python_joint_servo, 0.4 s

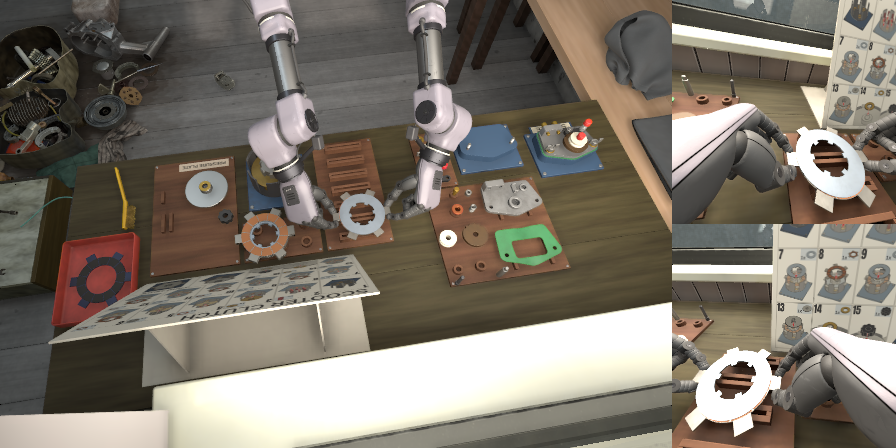R joints 5 -10 67 20 -34 8, 489 -89 27, 4 56 -83, 98 -19 -8, 6, tips 14 31 124, 22 60 125, 5 44 64, -12 42 57, -27 39 52. L joints 7 -11 62 35 -33 0, 489 46 25, 3 -68 -73, -98 -16 10, 6, tips 14 -31 124, 22 -59 125, 5 -43 64, -12 -41 57, -27 -39 52. Torso joints 684. Base. Camera 863 -134 814, -41 6 -91, 15 99 0
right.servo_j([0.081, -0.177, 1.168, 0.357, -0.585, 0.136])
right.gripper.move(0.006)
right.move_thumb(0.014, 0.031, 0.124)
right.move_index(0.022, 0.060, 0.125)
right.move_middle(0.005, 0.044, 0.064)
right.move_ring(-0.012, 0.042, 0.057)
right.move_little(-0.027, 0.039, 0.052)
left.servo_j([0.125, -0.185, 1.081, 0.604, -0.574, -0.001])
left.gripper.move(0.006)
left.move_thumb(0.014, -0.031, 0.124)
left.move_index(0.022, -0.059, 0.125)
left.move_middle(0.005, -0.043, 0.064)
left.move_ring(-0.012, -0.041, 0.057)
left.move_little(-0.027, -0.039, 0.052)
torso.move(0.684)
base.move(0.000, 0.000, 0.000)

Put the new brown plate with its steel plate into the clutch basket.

right.servo_j([0.011, -0.163, 1.357, 0.447, -0.710, 0.146])
right.gripper.move(0.000)
right.move_thumb(0.017, 0.046, 0.118)
right.move_index(0.021, 0.044, 0.119)
right.move_middle(0.005, 0.045, 0.063)
right.move_ring(-0.012, 0.043, 0.056)
right.move_little(-0.027, 0.040, 0.051)
left.servo_j([0.045, -0.172, 1.277, 0.640, -0.694, 0.058])
left.gripper.move(0.000)
left.move_thumb(0.017, -0.047, 0.119)
left.move_index(0.021, -0.044, 0.119)
left.move_middle(0.005, -0.044, 0.063)
left.move_ring(-0.012, -0.042, 0.056)
left.move_little(-0.027, -0.039, 0.051)
